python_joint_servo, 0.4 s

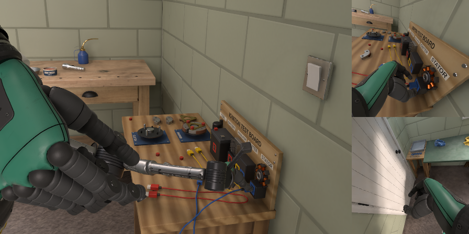R joints 34 123 26 116 -77 86 -46, 440 -320 444, 71 34 -62, 20 -94 -29, 15, tips 15 25 125, 15 67 125, 6 44 74, -10 41 66, -22 39 60. L joints 69 15 -48 66 -13 -101 143, 724 255 65, 72 22 -66, 27 -96 -3, 15, tips 14 -26 124, 15 -68 125, 7 -43 73, -10 -41 63, -21 -38 58. Torso joints 179. Base. Camera 468 -577 598, 5 93 -36, 100 -4 3
right.servo_j([0.586, 2.153, 0.449, 2.023, -1.336, 1.500, -0.802])
right.gripper.move(0.015)
right.move_thumb(0.015, 0.025, 0.125)
right.move_index(0.015, 0.067, 0.125)
right.move_middle(0.006, 0.044, 0.074)
right.move_ring(-0.010, 0.041, 0.066)
right.move_little(-0.022, 0.039, 0.060)
left.servo_j([1.210, 0.265, -0.840, 1.159, -0.227, -1.764, 2.499])
left.gripper.move(0.015)
left.move_thumb(0.014, -0.026, 0.124)
left.move_index(0.015, -0.068, 0.125)
left.move_middle(0.007, -0.043, 0.073)
left.move_ring(-0.010, -0.041, 0.063)
left.move_little(-0.021, -0.038, 0.058)
torso.move(0.179)
base.move(0.000, 0.000, 0.000)

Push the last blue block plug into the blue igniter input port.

right.move_thumb(0.015, 0.026, 0.125)
right.move_index(0.015, 0.067, 0.126)
right.move_little(-0.021, 0.038, 0.060)
left.servo_j([1.091, 0.547, -0.770, 1.629, -0.080, -1.800, 2.339])
left.move_middle(0.007, -0.044, 0.074)
left.move_ring(-0.010, -0.041, 0.066)
left.move_little(-0.021, -0.039, 0.059)
